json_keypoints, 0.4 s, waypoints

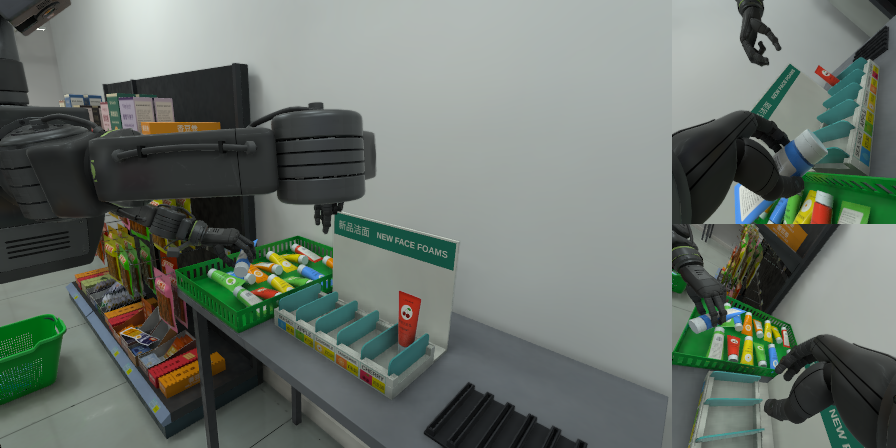R 534 -173 303, 1 14 -99, 52 85 12, 31, tips 12 17 105, 20 61 106, 5 62 106, -8 34 55, -18 33 50. L 455 43 173, 48 -21 -85, -59 64 -49, 33, tips 12 -16 104, 20 -61 105, 5 -63 105, -9 -35 47, -18 -36 43. Base. Camera -7 -740 535, 69 67 -28, 70 -71 1
{"right": {"points": [532.8, -190.2, 421.4, 520.4, -195.1, 299.4, 547.1, -151.7, 305.8], "thumb": [12.3, 17.5, 104.6], "index": [20.4, 61.2, 105.7], "middle": [5.0, 61.6, 105.7], "ring": [-8.3, 33.7, 55.4], "little": [-18.3, 32.8, 50.0]}, "left": {"points": [396.7, 68.4, 274.6, 438.9, 60.3, 159.4, 470.1, 26.0, 185.6], "thumb": [12.2, -16.2, 104.5], "index": [20.2, -61.4, 105.2], "middle": [5.1, -62.9, 105.3], "ring": [-8.5, -35.2, 47.0], "little": [-18.3, -35.7, 42.8]}, "base": [0.0, 0.0, 0.000]}

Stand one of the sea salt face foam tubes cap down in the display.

{"right": {"points": [508.0, -112.3, 464.9, 500.0, -116.3, 342.5, 503.6, -65.7, 351.5], "thumb": [12.5, 17.3, 104.7], "index": [20.4, 61.3, 105.7], "middle": [5.0, 61.7, 105.7], "ring": [-8.3, 33.7, 55.0], "little": [-17.9, 32.8, 49.3]}, "left": {"points": [380.3, 78.0, 276.5, 453.9, 48.3, 184.5, 459.1, 17.3, 206.8], "thumb": [13.8, -38.2, 98.5], "index": [18.9, -50.1, 102.5], "middle": [5.0, -51.3, 102.2], "ring": [-8.6, -35.4, 46.8], "little": [-18.0, -35.7, 42.8]}}
